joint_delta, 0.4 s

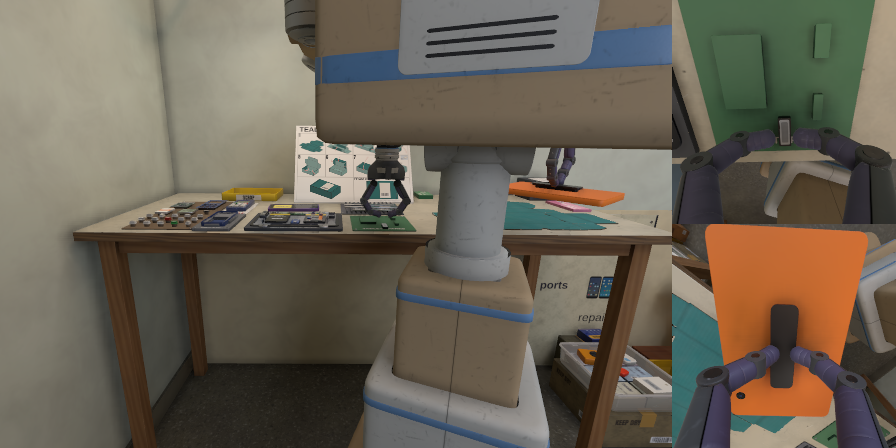R joints 111 19 -116 117 -64 9 36, 333 -166 938, 0 0 -100, -87 50 0, 10, tips 0 -13 144, 0 14 145. L joints 92 26 -121 120 -62 -14 -66, 286 209 826, 0 0 -100, 40 -92 0, 15, tips 0 16 130, 0 -15 130. Torso joints 524. Base. Camera -552 -9 1029, 89 38 -25, 39 -92 1

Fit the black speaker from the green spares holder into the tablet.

R501500500500500500500490t500536475i500451458 L493502496496506490486499t500501499i500500501 B500500500
